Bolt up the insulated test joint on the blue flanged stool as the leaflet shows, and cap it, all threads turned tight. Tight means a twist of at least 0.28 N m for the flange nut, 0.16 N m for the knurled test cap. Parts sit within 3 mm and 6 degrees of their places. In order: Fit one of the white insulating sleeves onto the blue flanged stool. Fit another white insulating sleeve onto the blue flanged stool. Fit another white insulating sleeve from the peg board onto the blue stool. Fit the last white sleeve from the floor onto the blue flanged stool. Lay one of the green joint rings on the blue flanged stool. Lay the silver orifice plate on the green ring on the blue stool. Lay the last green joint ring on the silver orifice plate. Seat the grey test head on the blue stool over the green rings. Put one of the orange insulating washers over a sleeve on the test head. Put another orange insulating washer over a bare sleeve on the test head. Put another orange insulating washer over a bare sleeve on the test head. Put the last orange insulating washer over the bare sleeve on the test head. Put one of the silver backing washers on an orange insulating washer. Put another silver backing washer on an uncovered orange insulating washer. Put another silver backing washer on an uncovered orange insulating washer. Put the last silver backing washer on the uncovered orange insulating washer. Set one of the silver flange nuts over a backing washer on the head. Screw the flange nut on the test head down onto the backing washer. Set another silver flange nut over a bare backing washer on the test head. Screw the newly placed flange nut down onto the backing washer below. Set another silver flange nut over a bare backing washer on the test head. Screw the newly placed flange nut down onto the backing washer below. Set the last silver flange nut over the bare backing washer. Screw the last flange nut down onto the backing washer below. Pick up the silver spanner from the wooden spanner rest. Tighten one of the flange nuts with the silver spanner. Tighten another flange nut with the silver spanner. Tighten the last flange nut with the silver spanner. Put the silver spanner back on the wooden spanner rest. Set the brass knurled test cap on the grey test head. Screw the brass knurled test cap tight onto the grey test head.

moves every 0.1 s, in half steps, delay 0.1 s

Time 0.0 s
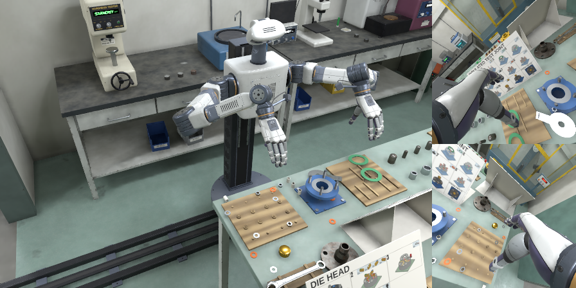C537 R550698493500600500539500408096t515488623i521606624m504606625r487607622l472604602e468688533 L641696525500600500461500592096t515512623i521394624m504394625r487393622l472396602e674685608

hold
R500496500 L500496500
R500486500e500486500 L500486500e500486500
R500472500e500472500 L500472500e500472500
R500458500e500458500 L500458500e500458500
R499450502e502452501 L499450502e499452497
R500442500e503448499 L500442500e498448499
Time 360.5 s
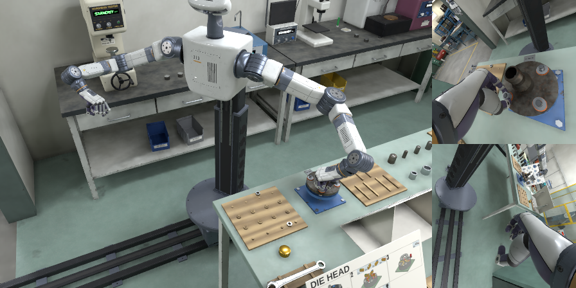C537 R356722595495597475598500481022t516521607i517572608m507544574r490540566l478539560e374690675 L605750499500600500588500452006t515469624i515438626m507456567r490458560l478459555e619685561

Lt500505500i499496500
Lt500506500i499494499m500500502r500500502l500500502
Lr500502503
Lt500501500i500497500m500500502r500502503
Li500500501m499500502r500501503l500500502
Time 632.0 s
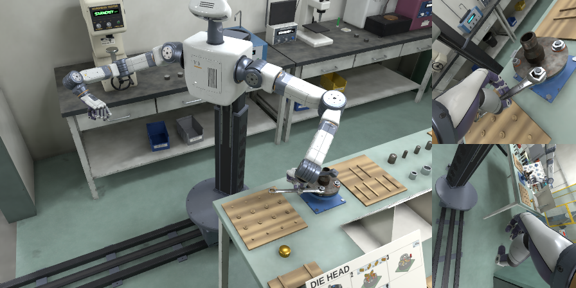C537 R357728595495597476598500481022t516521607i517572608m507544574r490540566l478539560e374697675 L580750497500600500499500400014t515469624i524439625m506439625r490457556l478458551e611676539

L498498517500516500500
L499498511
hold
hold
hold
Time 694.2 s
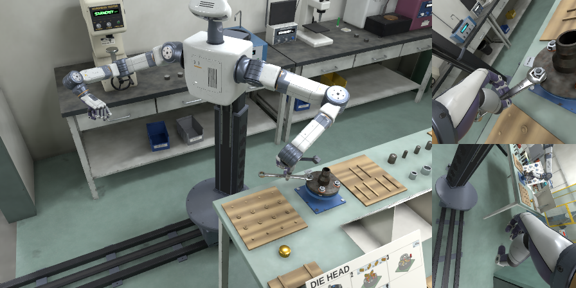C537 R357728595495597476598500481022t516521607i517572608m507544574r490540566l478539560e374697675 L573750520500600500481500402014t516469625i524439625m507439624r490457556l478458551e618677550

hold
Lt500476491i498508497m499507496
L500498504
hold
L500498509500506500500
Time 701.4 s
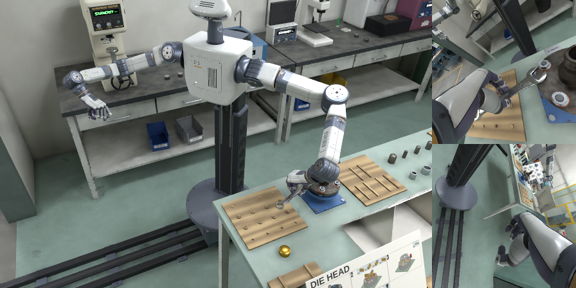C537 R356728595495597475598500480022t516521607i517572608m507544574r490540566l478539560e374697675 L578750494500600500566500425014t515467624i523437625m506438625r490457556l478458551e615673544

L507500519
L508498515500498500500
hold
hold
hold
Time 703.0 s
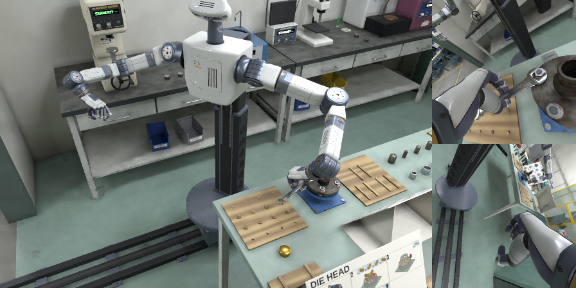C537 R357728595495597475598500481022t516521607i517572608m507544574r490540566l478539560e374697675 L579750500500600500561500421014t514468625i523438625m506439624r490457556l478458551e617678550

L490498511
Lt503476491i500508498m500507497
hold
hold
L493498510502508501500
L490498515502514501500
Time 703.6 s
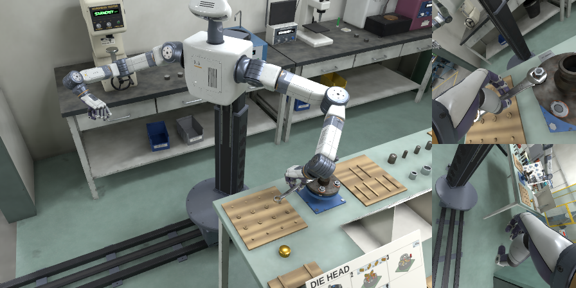C537 R357728595495597476598500481022t516521607i517572608m507544574r490540566l478539560e374697675 L578750501500600500557500418014t515469625i524439625m506439624r490457556l478458551e617678549

L491498514500514500500
hold
L497498507
hold
hold
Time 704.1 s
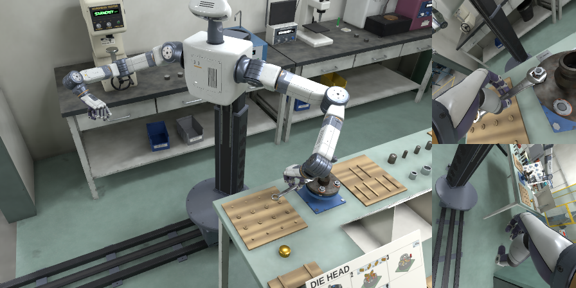C537 R357728595495597476598500481022t516521607i517572608m507544574r490540566l478539560e374697675 L577750502500600499551499414015t515469625i524439625m507439624r490457556l478458551e617677549

L493498510502506501500
L491498514502510501500
L492498512502510501500
L496498509
hold
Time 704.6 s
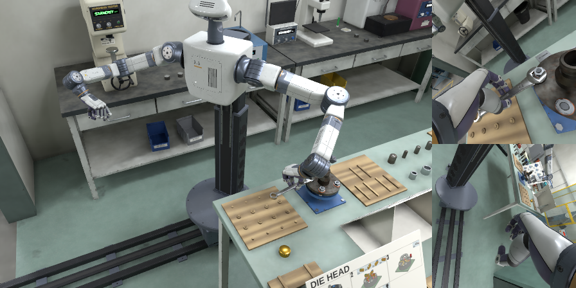C537 R357728595495597476598500481022t516521607i517572608m507544574r490540566l478539560e374697675 L576750503500600500547500412015t516469625i524439625m507439624r490457556l478458551e617677548

hold
L495498511500506500500
L493498514500510500500
L493498514500510500500
hold
hold
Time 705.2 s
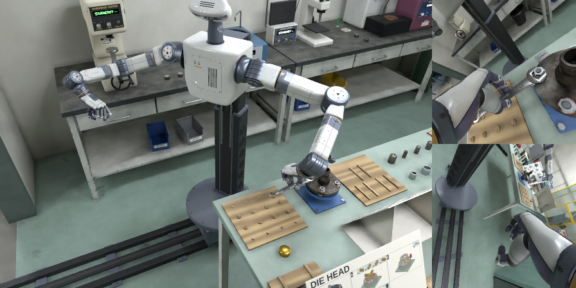C537 R357728595495597476598500480022t516521607i517572608m507544574r490540566l478539560e374697675 L576750504500600499542499409015t516469625i524439625m507440624r490457556l478458551e617677548

hold
L498498504502496501500
L500498500502492501500
L502498496502488501500
L503500493500486500500
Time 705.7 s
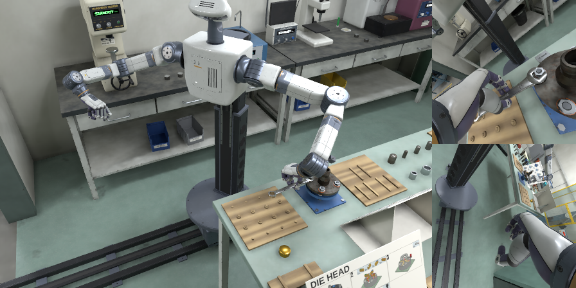C537 R357728595495597475598500481022t516521607i517572608m507544574r490540566l478539560e374697675 L576750504500600500546500411014t515468625i524438625m507439624r490457556l478458551e617677548

L503500490500488500500
L500498491500492500500
L495498491500496500500
L495498491
L496498494500498500500
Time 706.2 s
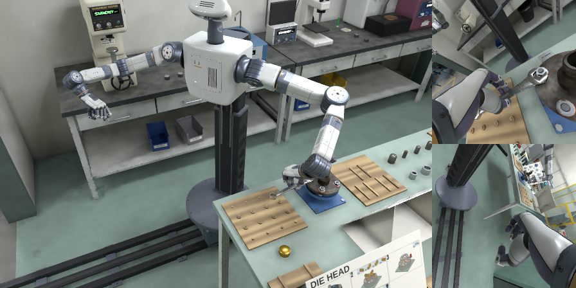C537 R357728595495597475598500481022t516521607i517572608m507544574r490540566l478539560e374697675 L576750502500600500551500414014t515467624i524437625m507437625r490457556l478458551e616676547

L499498497
hold
hold
hold
Le501516507
Le501528512
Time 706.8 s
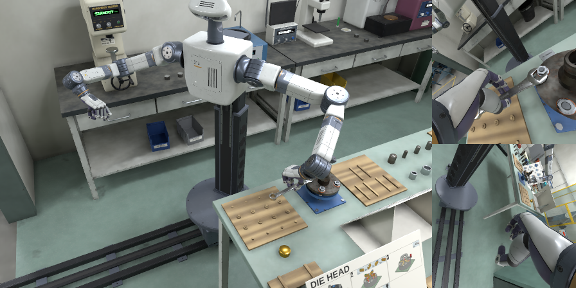C537 R356728595495597475598500480022t516521607i517572608m507544574r490540566l478539560e374697675 L576750501500600500552500415014t515467624i524437625m507437625r490457556l478458551e616677547

Li498510496e498540513
Le496546513
Le495548515
Le491552514
L498500499e490546511
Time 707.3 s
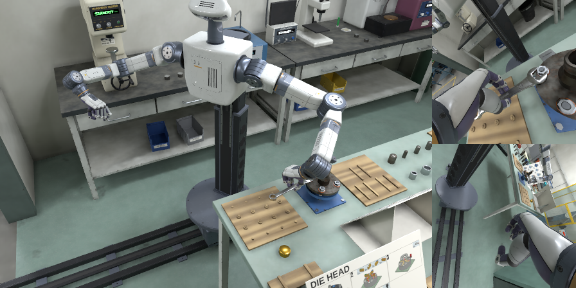C537 R357728595495597475598500481022t516521607i517572608m507544574r490540566l478539560e374697675 L576750501500600500552500415014t515467624i523437625m507437625r490457556l478458551e616685550

L492496494
L488490488e496490485
L492472485e502464481
L503462484500494500500e506458487
L522466473500480500500e505470494
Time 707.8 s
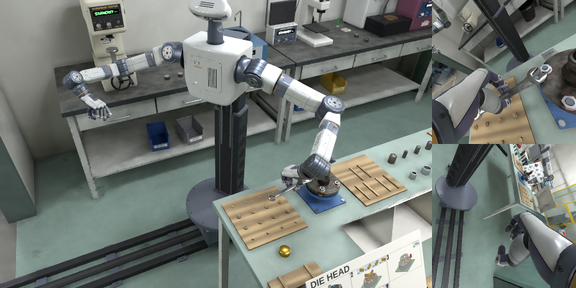C537 R356728595495597475598500481022t516521607i517572608m507544574r490540566l478539560e374697675 L574746499500600500553500415014t515467624i523437625m507437625r490457556l478458551e615686548

L537482460500468500500e501486494
L547496449500462500500e497494492
L547498443498460499500e495490487
L549500444500458500500
L548498446500458500500
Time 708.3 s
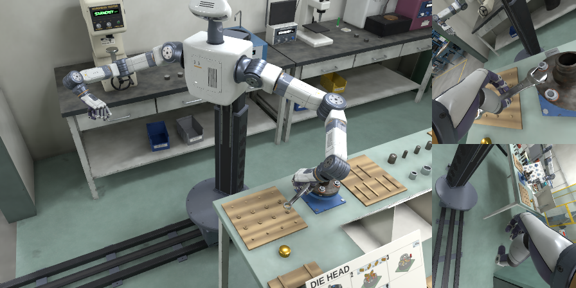C537 R357728595495597475598500481022t516521607i517572608m507544574r490540566l478539560e374697675 L585744487500600500576500435014t515467624i523437625m507437625r490457556l478458551e614683545

L547498447500458500500
L547498447498460499500
L551500449498460499500
L553500450498460499500
L556500453499460497500
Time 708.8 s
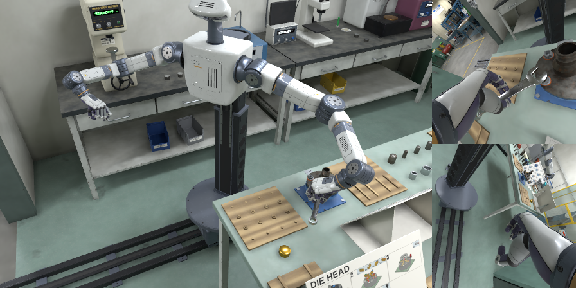C537 R357728595495597475598500481022t516521607i517572608m507544574r490540566l478539560e374697675 L597744474499600500594501465014t515467624i523437625m507437625r490457556l478458551e611683540

L557500456501460498500
L557502461500460500500
L551506467498460499500
L541516489499462497500
L531524510501466498500
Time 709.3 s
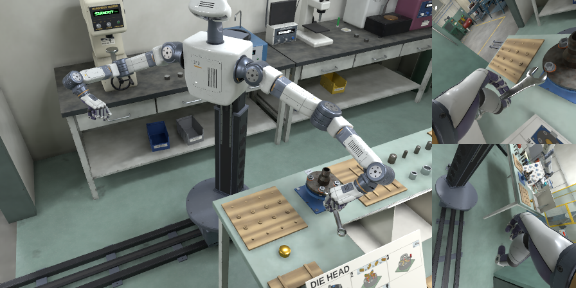C537 R356728595495597475598500480022t516521607i517572608m507544574r490540566l478539560e374697675 L610745465500600500600500499014t515467624i523437625m507437625r490457556l478458551e606686535

L521526521500472500500e529510545
L516522521498478499500
L508514515498486499500
L504506506t504478491i499510497m499510496
L500500500500498500500
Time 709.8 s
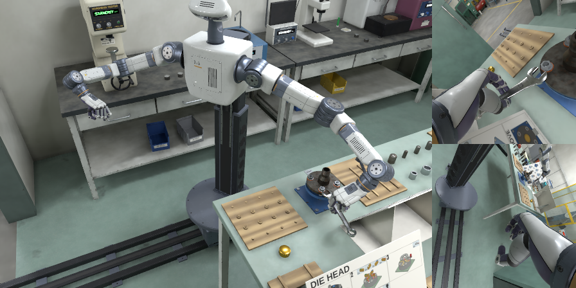C537 R357728595495597475598500480022t516521607i517572608m507544574r490540566l478539560e374697675 L613750470500600500599500516014t515467624i524437625m507437625r490457556l478458551e612687544

hold
hold
hold
hold
L496500509
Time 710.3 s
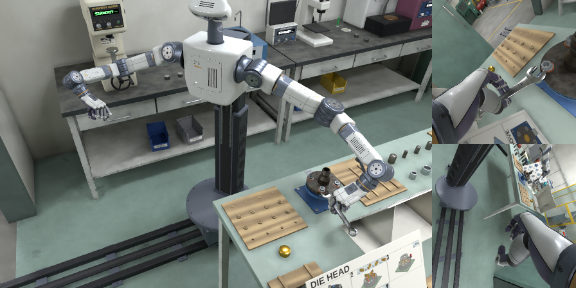C537 R357728595495597475598500481022t516521607i517572608m507544574r490540566l478539560e374697675 L613750470500600500599500516014t516466624i524437625m506437625r490457556l478458551e612687544

L492498516500498500500
L492500521
L494498517
hold
hold
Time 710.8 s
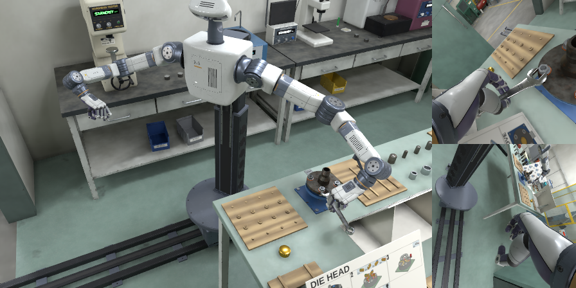C537 R357728595495597476598500480022t516521607i517572608m507544574r490540566l478539560e374697675 L612750472500600499599500517014t514467624i524437625m506437625r490457556l478458551e614688549

hold
hold
L505500498
L511500487
L511498487
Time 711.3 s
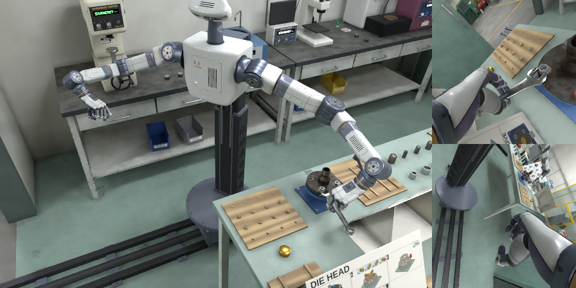C537 R357728595495597475598500481022t516521607i517572608m507544574r490540566l478539560e374697675 L613750472500600500599500517014t515467624i524437625m506437625r490457556l478458551e614688548

hold
hold
hold
hold
hold
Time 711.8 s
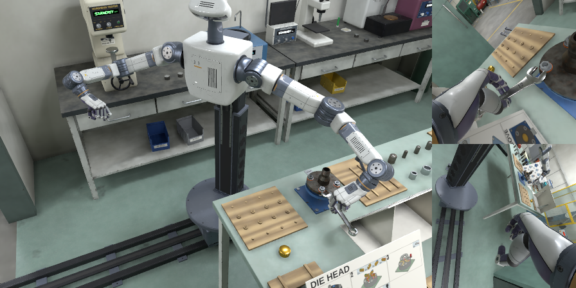C537 R357728595495597475598500481022t516521607i517572608m507544574r490540566l478539560e374697675 L614750470500600500599500517014t516467624i524437625m506437625r490457556l478458551e612687545

hold
L495500506
L489500513
L488500516
L491498514
hold
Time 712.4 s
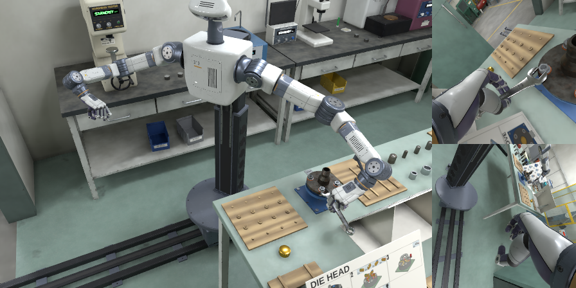C537 R357728595495597475598500480022t516521607i517572608m507544574r490540566l478539560e374697675 L612750472500600500599500516014t515467624i524437625m506437625r490457556l478458551e614688549

hold
hold
L497498505
L496498509
L496498513
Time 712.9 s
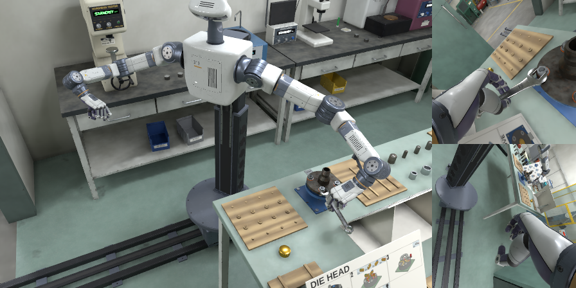C537 R357728595495597475598500481022t516521607i517572608m507544574r490540566l478539560e374697675 L611750473500600500599500516014t515467624i524437625m506437625r490457556l478458551e615688550

L497498512
Lt505479493i498511497
L498500504
hold
hold
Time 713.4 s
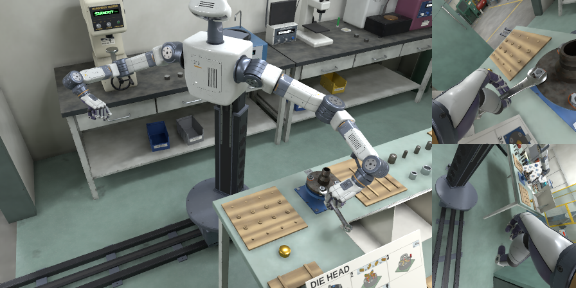C537 R357728595495597475598500481022t516521607i517572608m507544574r490540566l478539560e374697675 L611750475500600500599500516014t515467624i524437625m506437625r490457556l478458551e616689552

hold
L487498498500514500500e497488488
L477498498500524500500e494482475
L479498497500522500500
hold
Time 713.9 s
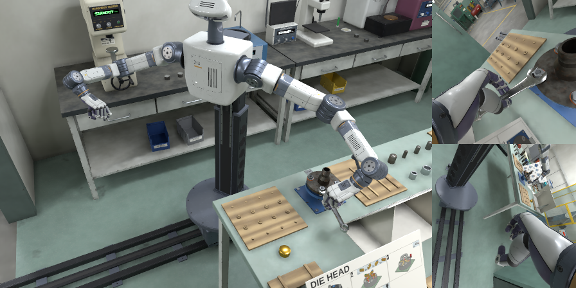C537 R357728595495597475598500481022t516521607i517572608m507544574r490540566l478539560e374697675 L608750475500600500600500505014t516468625i524439625m506439625r490457556l478458551e615686549

Lt503476491m499507497
hold
hold
L487498498500510500500
L481498498500518500500
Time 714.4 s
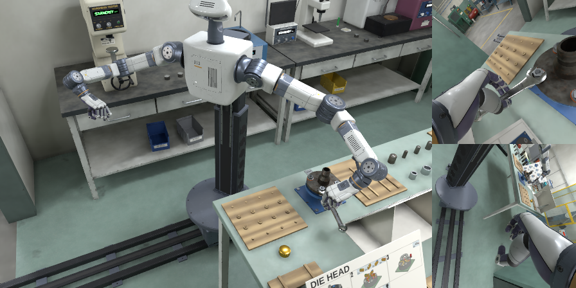C537 R357728595495597475598500481022t516521607i517572608m507544574r490540566l478539560e374697675 L608750475500600500600500503014t516468625i524439625m505439625r490457556l478458551e614686548

L481496498500516500500
hold
L494498499
hold
hold
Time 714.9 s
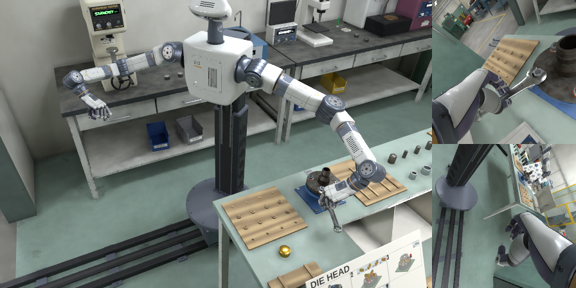C537 R357728595495597475598500481022t516521607i517572608m507544574r490540566l478539560e374697675 L606750475500600500600500495014t516468625i524439625m505439625r490457556l478458551e614686546

L487498498500510500500
L479498499500518500500t502476491
L480498499500516500500
hold
hold
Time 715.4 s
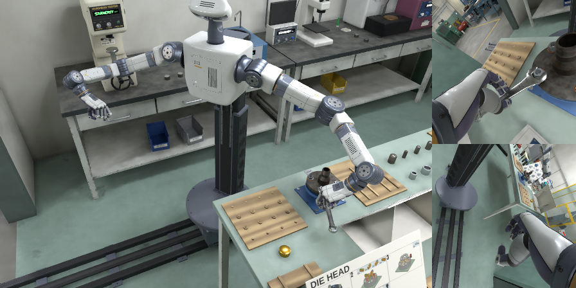C537 R357728595495597475598500481022t516521607i517572608m507544574r490540566l478539560e374697675 L604750475501600501599500487014t516468625i524439625m505439625r490457556l478458551e612686544

hold
L487498500499512502500
L479498501499520502500
L480498499500516500500
hold
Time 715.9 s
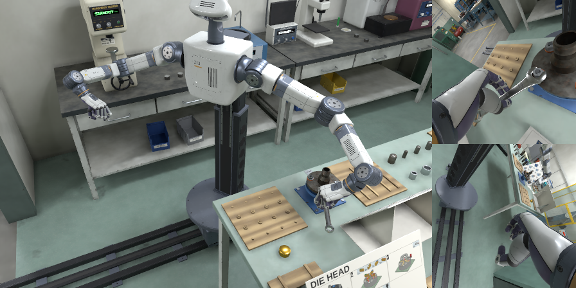C537 R357728595495597475598500481022t516521607i517572608m507544574r490540566l478539560e374697675 L602750475500600500597500478014t516469625i524439625m505439624r490457556l478458551e611686542

Lt501476491m500506497
hold
hold
L487498500499510502500
L481498502499518502500
L481498502m500505498
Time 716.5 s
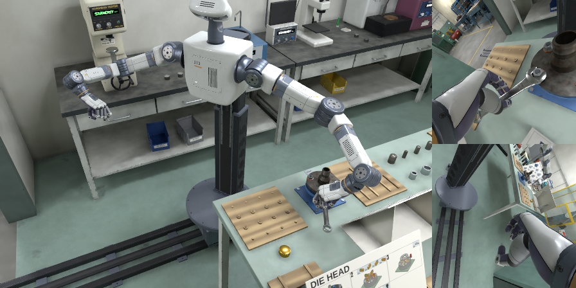C537 R357728595495597475598501481022t516521607i517572608m507544574r490540566l478539560e374697675 L601750475500600500596500472015t516470625i523440625m505441624r490457556l478458551e611686541

Li499507497m500502500
L487498500499502502500
hold
Li499506498
Lt499473491
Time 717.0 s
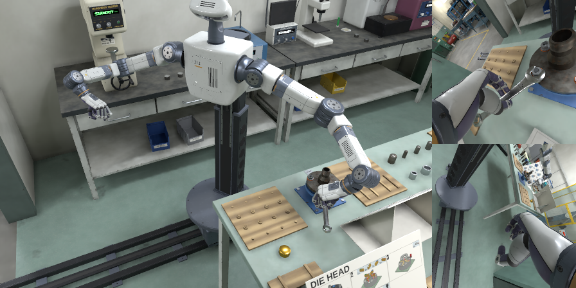C537 R357728595495597475598501481022t516521607i517572608m507544574r490540566l478539560e374697675 L601750475500600500595500469015t516471625i523441624m505442624r490457556l478458551e610686541

L489496499500498500500
L494496499500494500500
L498496499499488502500
L505498498499482502500t499473490
L507498495499480502500
L506498492500486500500i499508497m500504498
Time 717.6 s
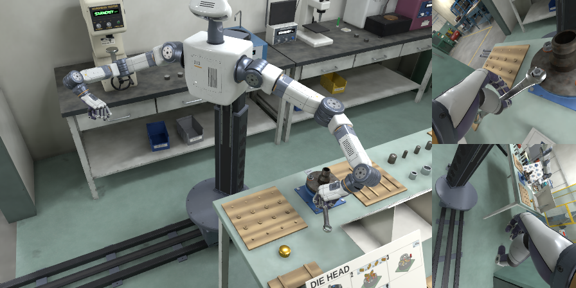C537 R357728595495597475598500480022t516521607i517572608m507544574r490540566l478539560e374697676 L602750475500600500597500476015t515469625i523439625m506440625r490457556l478458551e611686542

L505498489500492500500i499510496m500507497
L504498487500494500500t501478492m500508497
L502498486
hold
hold
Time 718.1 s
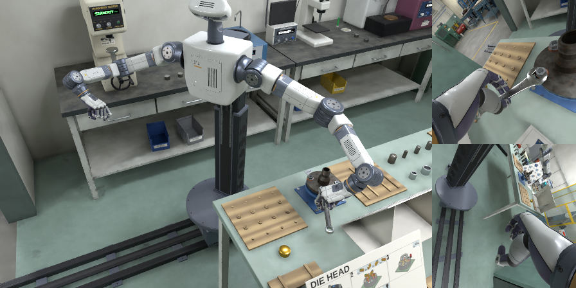C537 R357728595495597475598500480022t516521607i517572608m507544574r490540566l478539560e374697675 L603750473500600500599500484014t515467624i524437625m506437625r490457556l478458551e610687541

hold
L502498492
L502492483500502500500
L496474485500504500500e494486486
L490462497500508500500e507472499
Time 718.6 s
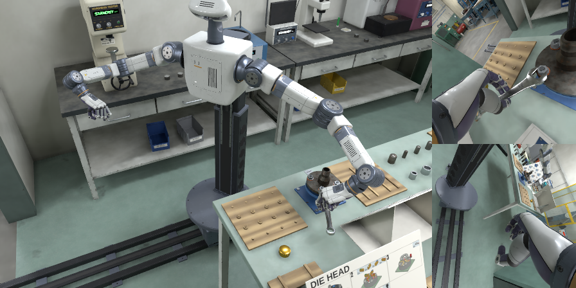C537 R357728595495597475598500480022t516521607i517572608m507544574r490540566l478539560e374697675 L603749470500600500599500484014t514467624i524437625m506437625r490457556l478458551e609687539

L477466520499518497500
L464480538500528500500t503478492m500510496
L455492547500536500500
L450498549500538500500
L448500548500538500500
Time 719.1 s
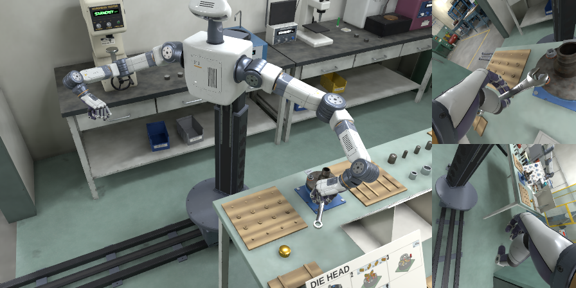C537 R357728595495597475598500480022t516521607i517572608m507544574r490540566l478539560e374697675 L596744477501600500593499464014t513467624i524438625m507436626r490457556l478458551e613681544

L449500551502538501500t504478492
L450498549502538501500
L449498551502538501500
L450498549501538503500e506504512
L450500549501540503500t505478492m499511495
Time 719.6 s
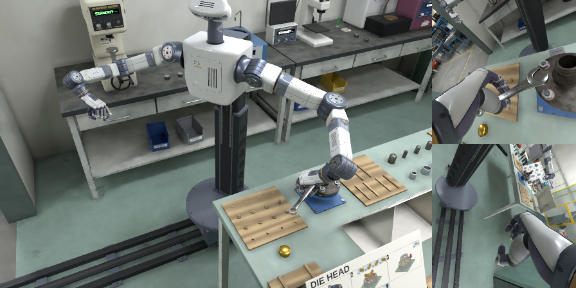C537 R357728595495597475598500481022t516521607i517572608m507544574r490540566l478539560e374697675 L583744489501600500577499436014t514467624i524438625m507437626r490457556l478458551e615684548

L455510543500538500500
L462520537500538500500
L474528525500532500500
L484530515502524501500
L493522505502512501500
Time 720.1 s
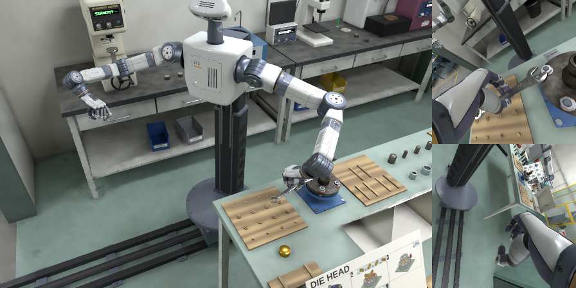C537 R357728595495597475598500481022t516521607i517572608m507544574r490540566l478539560e374697675 L574747498500600499555499417014t515467624i524437625m507437625r490457556l478458551e615683547

hold
hold
hold
hold
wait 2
L504498506500498500500
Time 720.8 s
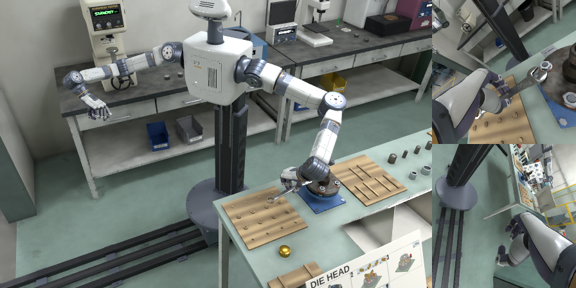C537 R357728595495597475598500480022t516521607i517572608m507544574r490540566l478539560e374697675 L574750499500600500551500414014t515467624i524437625m507437625r490457556l478458551e614682546

L507498512498496499500
L511498514e508508520
L510498511
hold
hold
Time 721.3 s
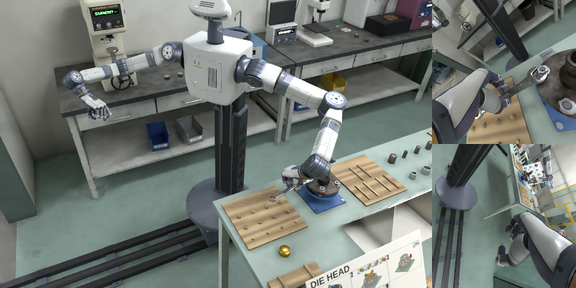C537 R357728595495597475598500480022t516521607i517572608m507544574r490540566l478539560e374697675 L576750501500600499552499415014t515467624i524438625m506437625r490457556l478458551e616684550

L500498500
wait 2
L503500504
L505500507
L507500508
L507498508
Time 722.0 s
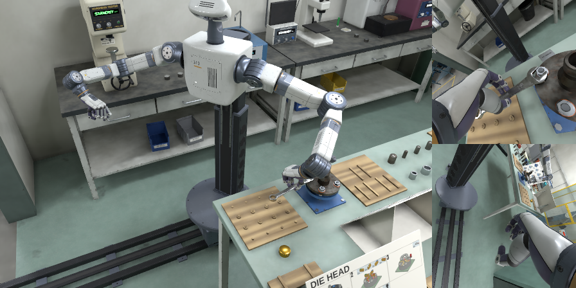C537 R356728595495597475598500481022t516521607i517572608m507544574r490540566l478539560e374697675 L576750502500600500552499415014t515467624i524438625m506437625r490457556l478458551e616685551

L505498504
hold
hold
L495498511500514500500
L489498519500524500500
L490498517500522500500
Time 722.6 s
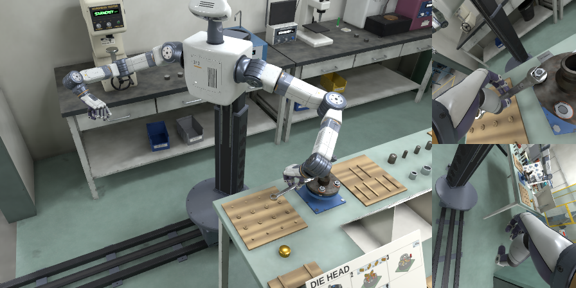C537 R357728595495597475598500481022t516521607i517572608m507544574r490540566l478539560e374697675 L577750504500600499548499412014t515467624i524438625m506438625r490457556l478458551e617685551

L494500513i498510497m499508497
Li498508498m499505498
L497500507502500501500
hold
hold
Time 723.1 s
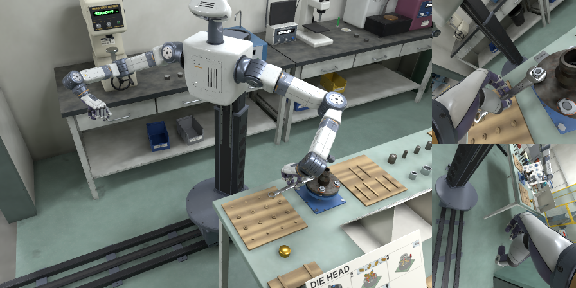C537 R357728595495597476598500481022t516521607i517572608m507544574r490540566l478539560e374697675 L576750505500600499542499409015t516469625i523439625m505440624r490457556l478458551e617684551

hold
L494500513502506501500
L492500516502512501500
hold
hold
hold
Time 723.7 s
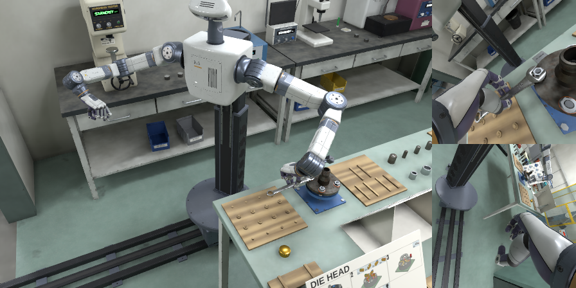C537 R357728595495597476598500480022t516521607i517572608m507544574r490540566l478539560e374697675 L575750506500600499537499407015t516469625i523439625m505440624r490457556l478458551e616684551

L494498513500506500500
L492498516500510500500
L493500514502510501500t501475491
L495500511502504501500
hold
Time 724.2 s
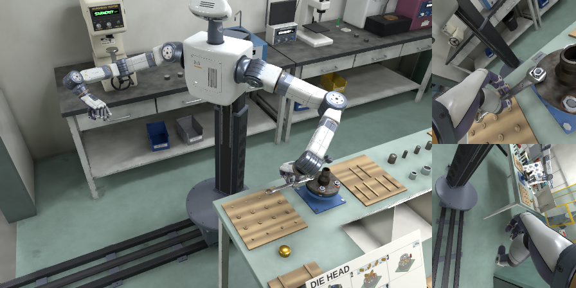C537 R357728595495597476598500481022t516521607i517572608m507544574r490540566l478539560e374697675 L575750507500600499532499405015t516469625i523439625m505440624r490457556l478458551e617684551

hold
hold
L495500511502506501500
L493500514502510501500
L493500514
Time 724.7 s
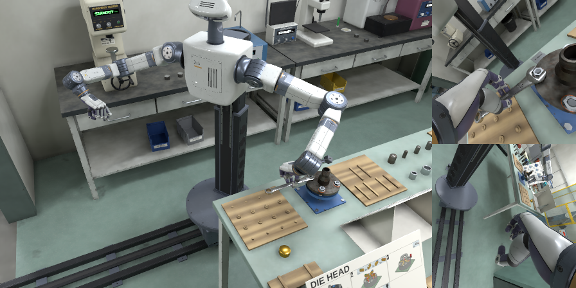C537 R357728595495597476598500481022t516521607i517572608m507544574r490540566l478539560e374697675 L575750507500600499529499404015t516469625i523439625m505440624r490457556l478458551e616683550

L494500513500504500500
hold
L496500509
Lt500475490m501504498
L495500511502502501500
L494500513502506501500
